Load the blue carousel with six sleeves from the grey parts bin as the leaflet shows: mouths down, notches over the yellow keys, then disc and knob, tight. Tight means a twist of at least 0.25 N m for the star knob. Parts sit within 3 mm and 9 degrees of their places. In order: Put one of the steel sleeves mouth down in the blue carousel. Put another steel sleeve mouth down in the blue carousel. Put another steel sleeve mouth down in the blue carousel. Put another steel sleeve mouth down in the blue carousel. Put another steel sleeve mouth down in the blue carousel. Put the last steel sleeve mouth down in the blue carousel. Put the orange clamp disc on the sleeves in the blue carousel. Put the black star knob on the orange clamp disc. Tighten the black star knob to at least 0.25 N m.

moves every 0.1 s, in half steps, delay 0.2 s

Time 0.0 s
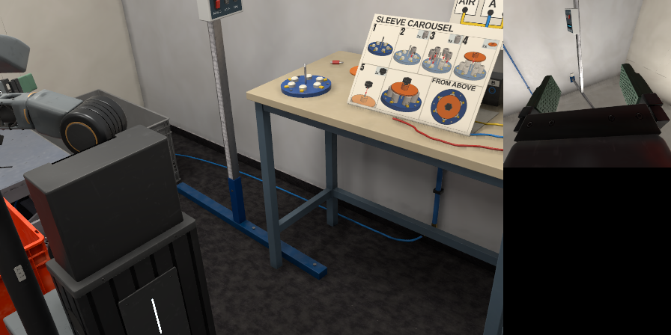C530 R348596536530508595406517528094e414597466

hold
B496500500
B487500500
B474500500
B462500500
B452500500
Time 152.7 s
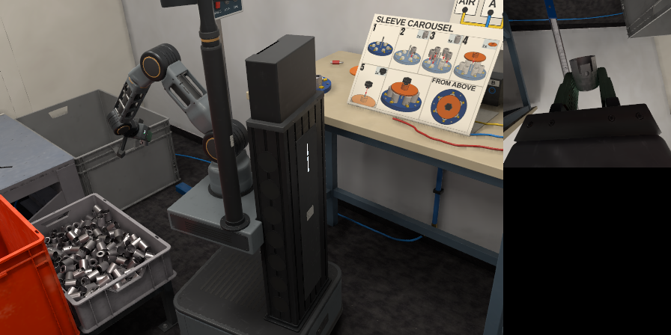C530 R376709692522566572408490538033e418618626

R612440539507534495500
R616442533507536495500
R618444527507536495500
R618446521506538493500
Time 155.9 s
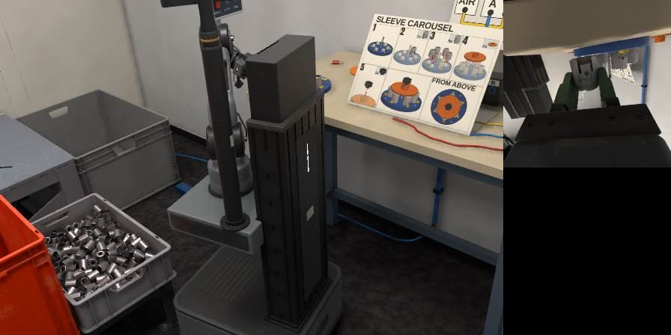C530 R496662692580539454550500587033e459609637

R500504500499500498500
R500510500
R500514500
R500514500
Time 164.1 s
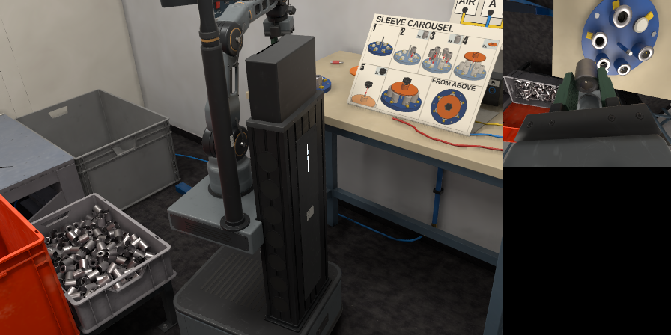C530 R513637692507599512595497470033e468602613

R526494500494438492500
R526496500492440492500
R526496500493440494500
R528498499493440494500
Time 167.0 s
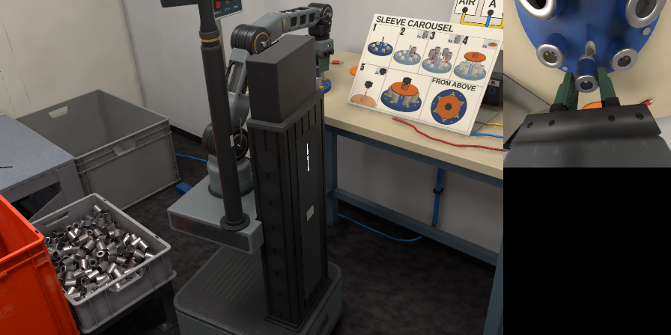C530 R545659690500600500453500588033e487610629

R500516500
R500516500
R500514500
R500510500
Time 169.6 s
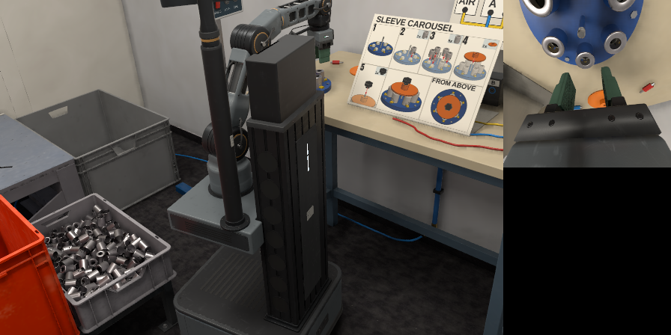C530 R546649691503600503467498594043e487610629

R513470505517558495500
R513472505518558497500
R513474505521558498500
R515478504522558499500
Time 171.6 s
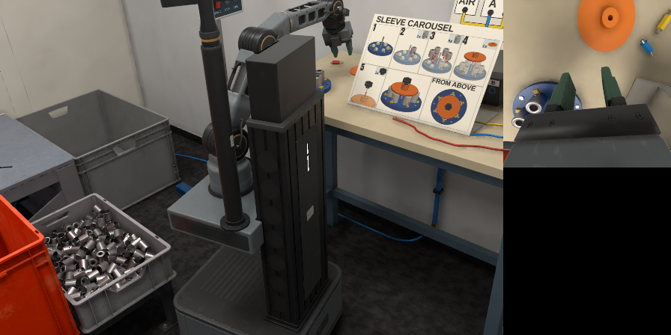C530 R569650702528592528591484461043e493614631

R513510505511530506500
R508504503509524505500
R506502504507518506500
R503500503505508502500
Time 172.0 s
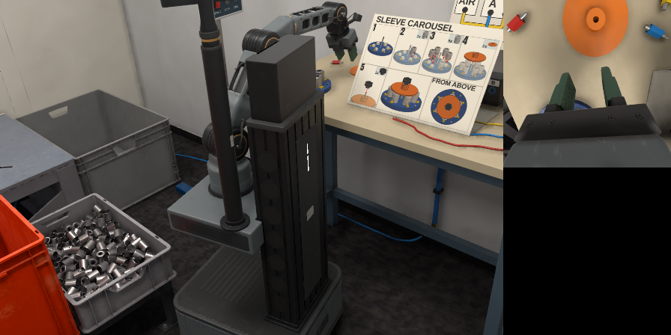C530 R573655704530591529575496435043e495616633

hold
hold
hold
R500498500
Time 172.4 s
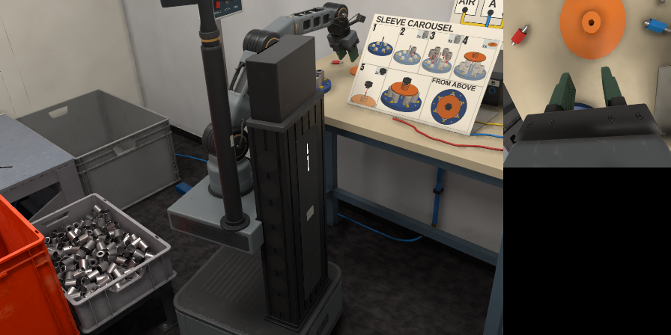C530 R573655705530591530570500428043e496616633

R500488500e500488500
R500474500e500472500
R500462500e500462500
R500460500e500460500
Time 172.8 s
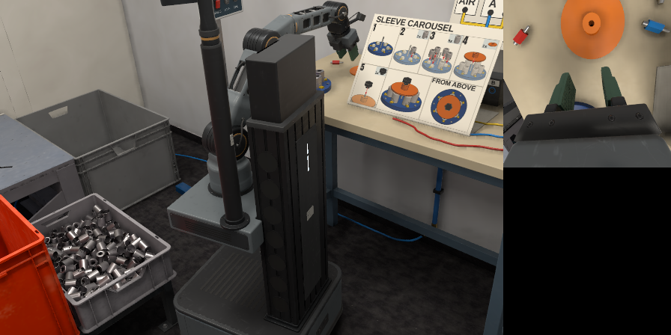C530 R573654705530591530570500429043e496615633

R500466500e500462500
R500482500e500478500
hold
hold
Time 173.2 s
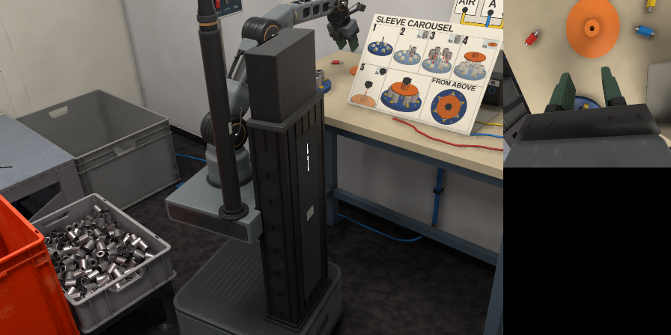C530 R573645705530591530570500429043e496607633

hold
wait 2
B500500499
R498500501 B500500498
R496500502 B499500497
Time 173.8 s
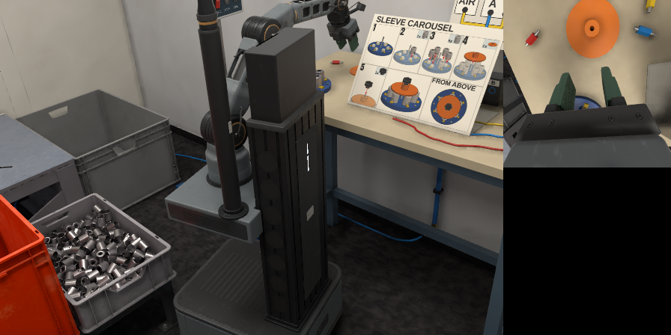C530 R573645705530591530570500429043e496606633

R493500505 B499500495
R493500505 B499500494
R490498507500498500500 B499500493
R489498509 B498500492
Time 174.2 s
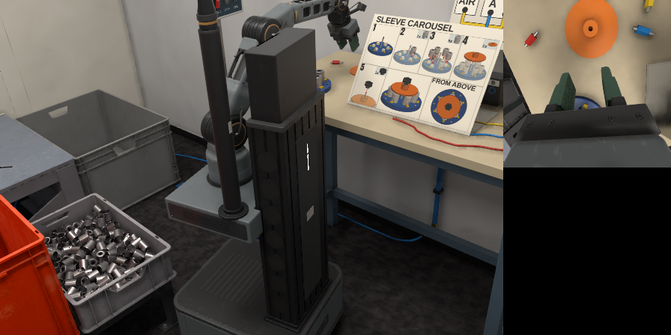C530 R574645704530591529569500428043e496606633

R486500513500496500500 B498500490
R484502513 B498500489
R482500514500496500500 B498500488
R479500518500496500500 B497500487
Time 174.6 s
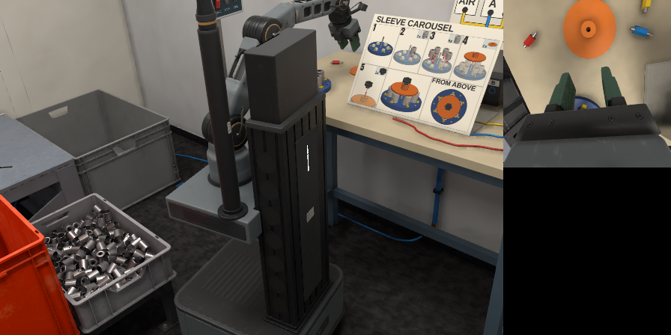C530 R575645703531591529569500428043e497605632

R476500519500496500500 B497500485
R474498520500494500500 B497500485
R473498523500494500500 B497500484
R470500526500494500500 B496500483
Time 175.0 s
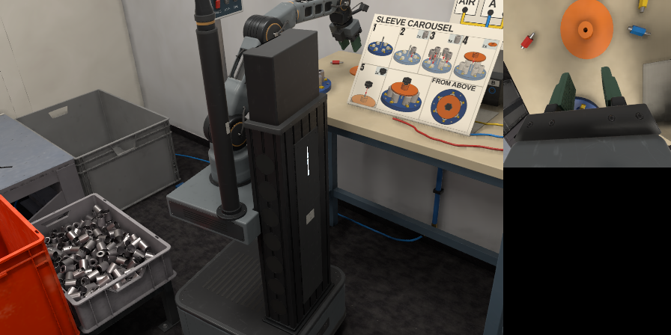C530 R576645702531591529568500427043e497605632

R468500527500494500500 B496500482
R466500528500492500500 B496500481
R465500530500492500500 B496500480
R463500531500492500500 B495500479
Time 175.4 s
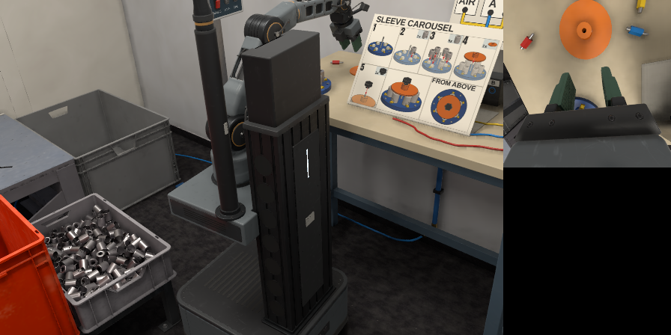C530 R576645702531591529568500427043e498604631

R461500532500492500500 B495500479
R461500532501492502500 B496500478
R459500535501492502500 B496500477
R459498535500492500500 B495500477
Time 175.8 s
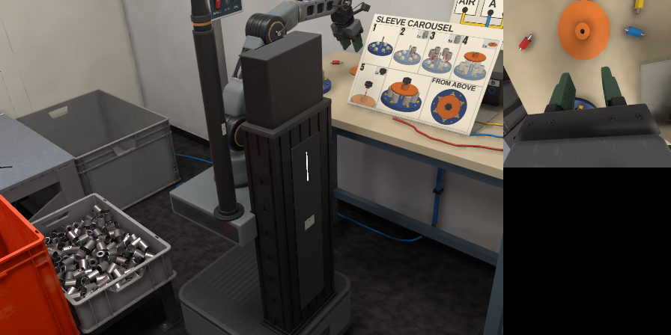C530 R577645702531591529568500426043e499603630

R457498536500490500500 B495500477
R456500539500490500500 B495500477
R456502539500490500500 B495500476
R455500537500490500500 B495500476
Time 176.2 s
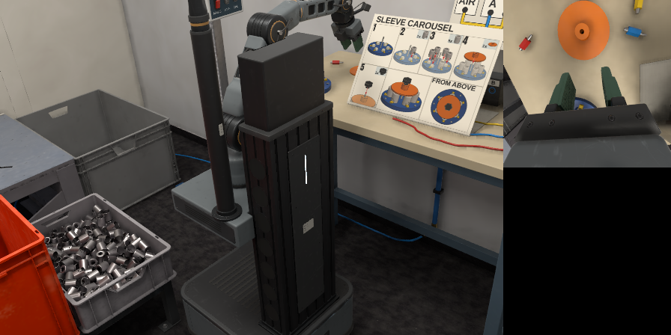C530 R577645701531591529567500426043e500603629

R455500537500490500500 B495500476
R454500539500490500500 B495500476
R454498539500490500500 B495500475
R454498539500490500500 B495500475
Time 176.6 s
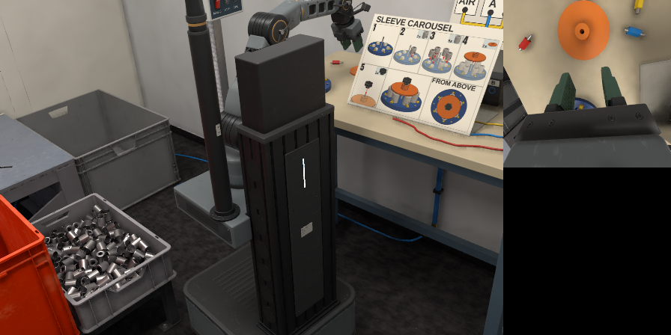C530 R577645701531591528568500426043e501602628

R454500539501492502500 B495500476
R454500539501490502500 B495500477
R454500539500490500500 B495500477
R454500539500490500500 B495500477
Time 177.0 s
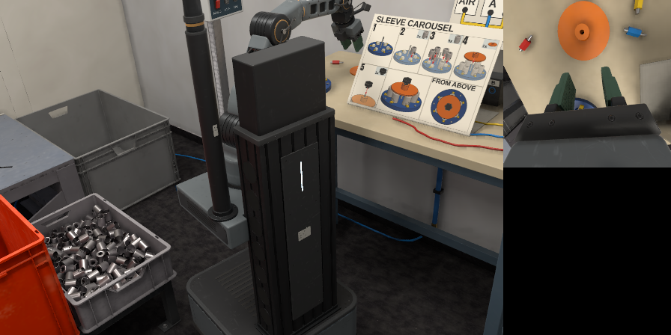C530 R577645702531591528567500426043e503602627

R456500539500490500500 B495500477
R457500536500490500500 B495500478
R459500535500492500500 B495500478
R459500535500492500500 B495500479
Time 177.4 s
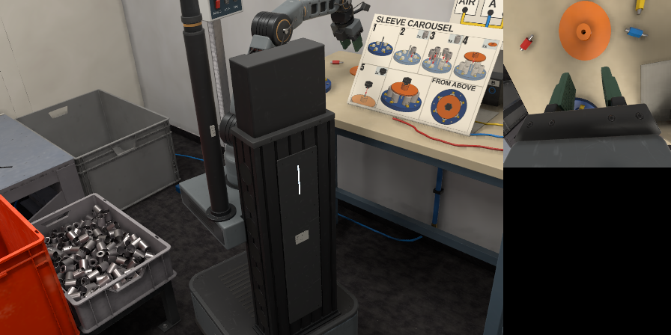C530 R577645702531591528568500426043e504602626

R459500535500490500500 B496500479
R460500533501490502500 B496500481
R460500533501492502500 B496500482
R462500529500492500500 B496500483
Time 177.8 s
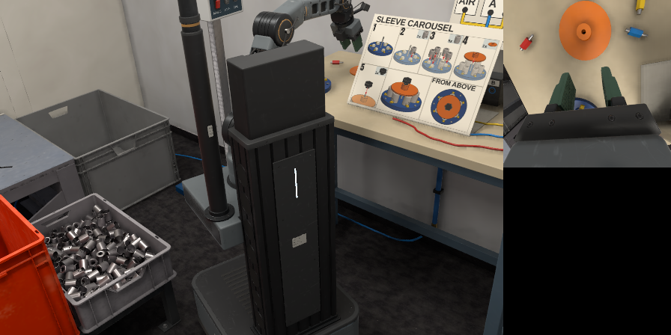C530 R577645702531591528568499427043e505601625

R465500530500492500500 B497500483
R468500527500494500500 B497500484
R468500527500494500500 B497500485
R469498524502492499500 B497500486
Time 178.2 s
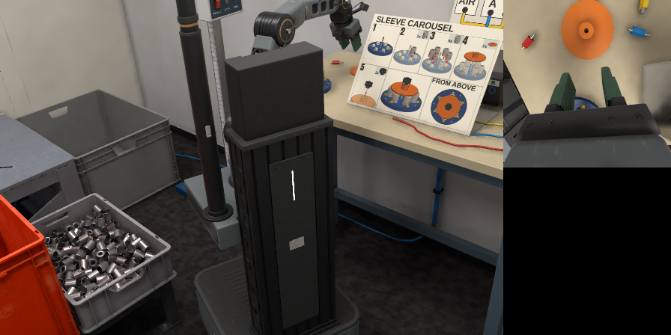C530 R576645703531591529568500427043e505601625

R471500523500494500500 B497500487
R474500520500494500500 B497500489
R476500521500494500500 B498500490
R477500518500496500500 B498500491
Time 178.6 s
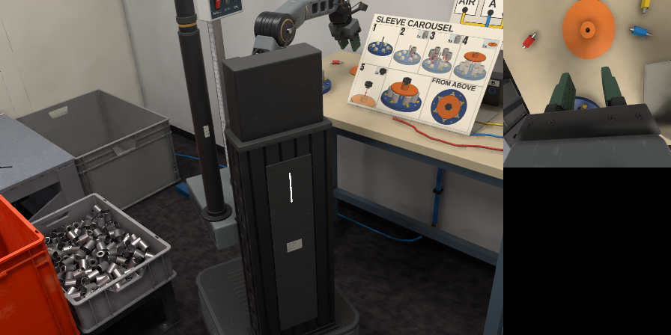C530 R575645704531591529569499427043e506601624

R480500515500496500500 B498500492
R481498512 B499500494
R485500511501496502500 B499500495
R489502509 B499500496
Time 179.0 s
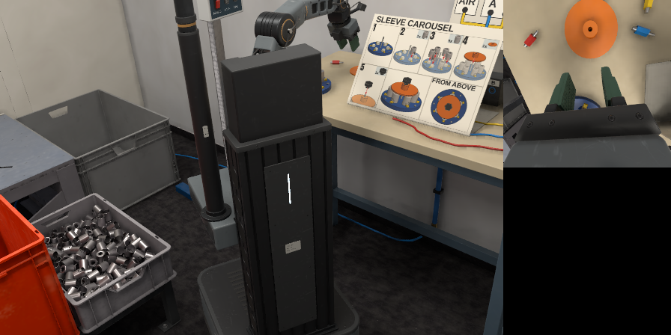C530 R574645704531591529569499428043e506601624

R492500506500498500500
R492500506
R501500497 B500500500
B500500499
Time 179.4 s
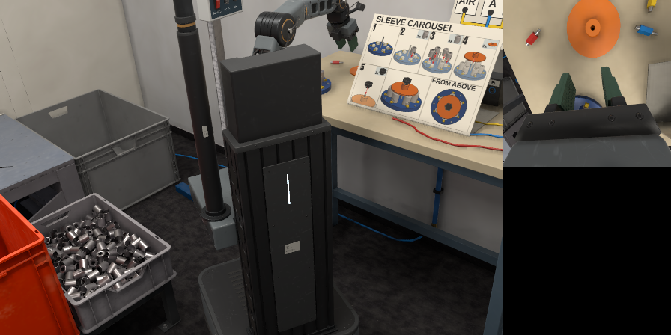C530 R573645705530591529570500429043e506601623

B501500497
R498500501 B502500495
R496500500 B502500494
R494498501500498500500 B502500493
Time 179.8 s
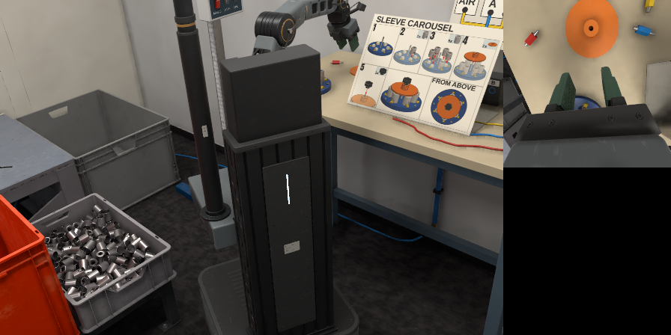C530 R574645704530591529570500428043e506601623

R490498502 B502500491
R488500503500498500500 B502500489
R488500503500496500500 B503500488
R487500506500496500500 B504500487
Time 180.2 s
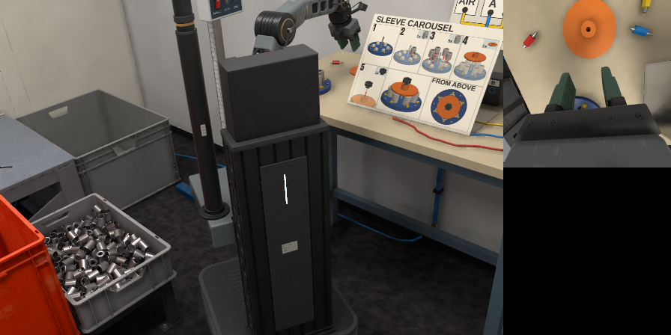C530 R575645703531591529569500427043e506601623

R483502507500496500500 B504500486
R479500507500494500500 B504500485
R477500508500494500500 B504500484
R476500510500494500500 B505500483
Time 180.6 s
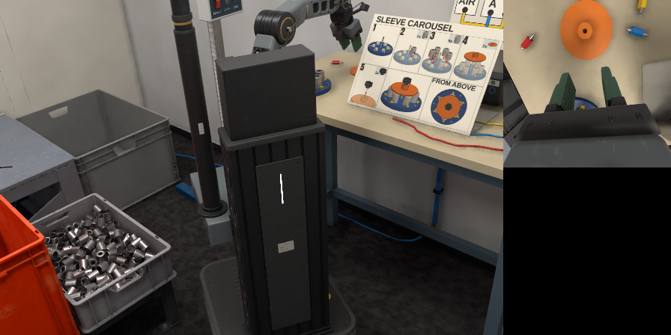C530 R576645702531591529568500427043e506600624

R476500510500494500500 B505500482
R474500511500492500500 B505500481
R472498510500492500500 B505500480
R472500510500494500500 B506500479
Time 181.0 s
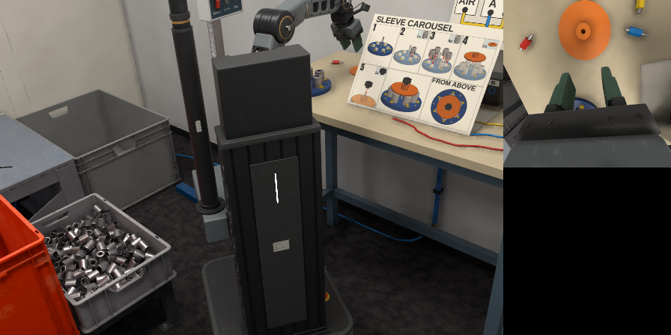C530 R577645702531591528568500426043e505599624

R470500511500492500500 B506500479
R469500513500492500500 B506500478
R467500514501492502500 B506500478
R465500515501490502500 B506500476
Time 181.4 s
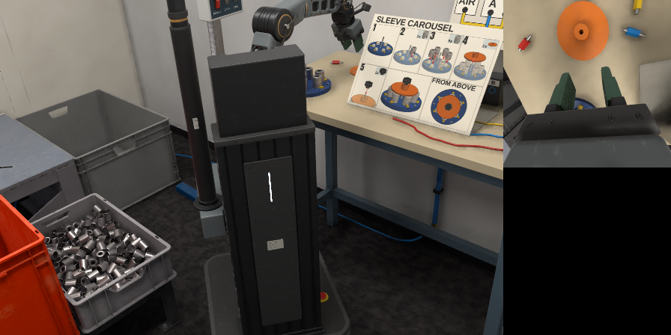C530 R577645701532591528568500426043e505598624

R465500515500490500500 B506500476
R466500512500492500500 B506500476
R463500516500492500500 B507500477
R463500516500490500500 B507500476
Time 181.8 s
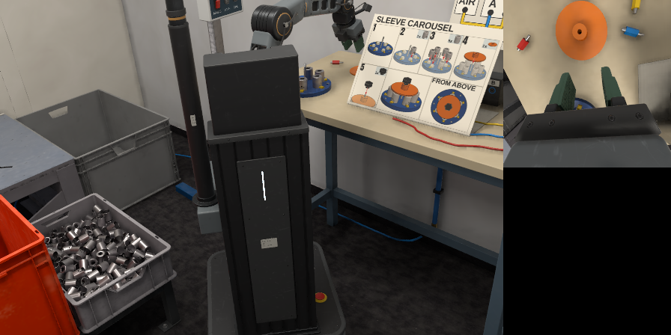C530 R578645700531591528567500426043e504596625

R462500518500490500500 B506500476
R463498516500490500500 B506500476
R463498516500490500500 B507500476
R463502516500490500500 B507500476
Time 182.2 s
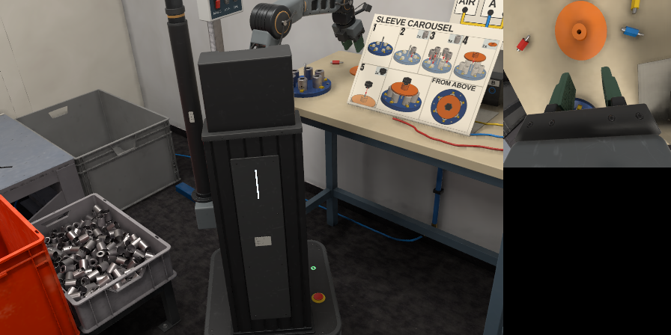C530 R578645700532590528567500426043e503595625

R463500516501490502500 B506500476
R463498516501492502500 B506500477
R464500518500492500500 B506500478
R464500518500490500500 B506500478
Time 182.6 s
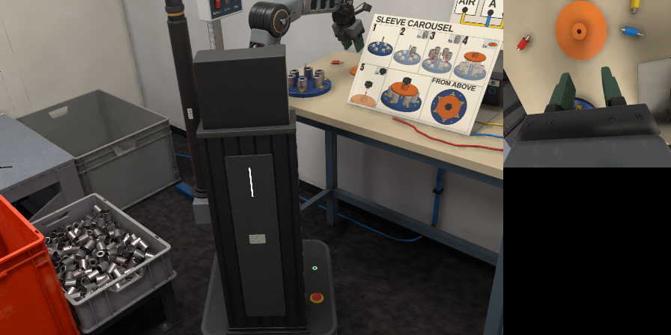C530 R578645700531591529567500426043e503594626

R465500515500490500500 B506500478
R468502516500492500500 B506500479
R468500516500492500500 B505500481
R467498514498492501500 B505500481
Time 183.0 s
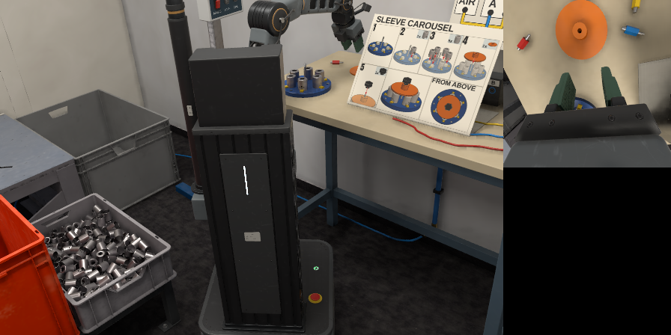C530 R577645700532590528567500426043e502593626

R469498513500492500500 B505500482
R471502514501492502500 B505500483
R471500514501492502500 B504500484
R473500514500492500500 B504500485
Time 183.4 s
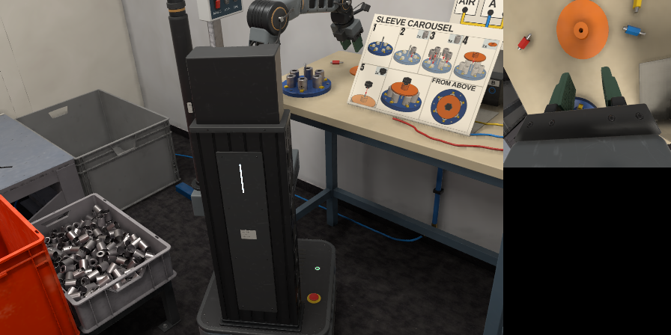C530 R577645701532590529567500426043e501593627

R476500510500494500500 B504500486
R479500511500494500500 B504500488
R479500511500494500500 B503500489
R481500511500494500500 B502500490
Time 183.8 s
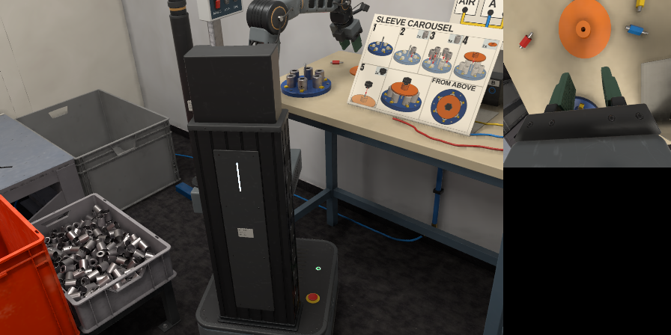C530 R576645701531591529568500427043e501592627

R484500509500496500500 B502500491
R486500508500496500500 B502500493
R486500508 B502500495
R488498507500498500500 B501500496
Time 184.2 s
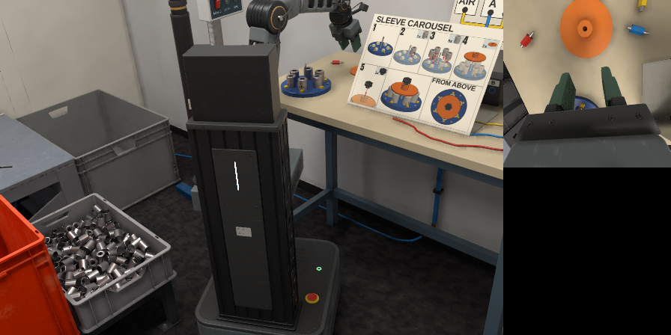C530 R575645702531591529569500427043e501592627

R492500506500498500500 B501500497
R494500502500498500500
R495500504
R495500504
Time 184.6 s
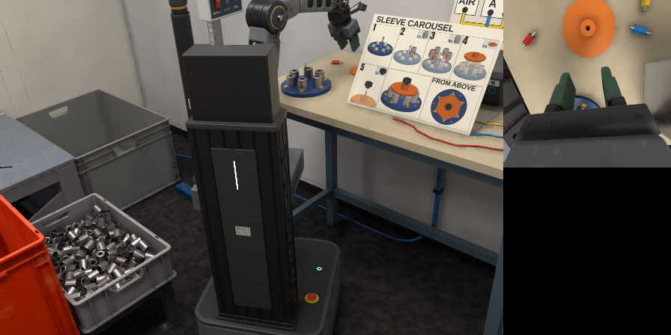C530 R574645703531591529569500428043e501592628

R497500503500498500500
hold
hold
R513504510500500500507
